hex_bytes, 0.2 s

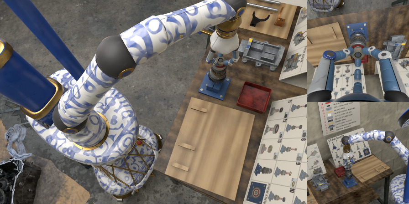R 147 713 463, 2 100 -1, 89 -2 46, 24, tips 0 -20 146, 17 10 146, -17 10 146. Base. Camera 919, -12 91 40, 99 13 0

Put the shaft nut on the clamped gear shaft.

7FC80880280A7F6CE5EEF800800800800800800800800800800800800
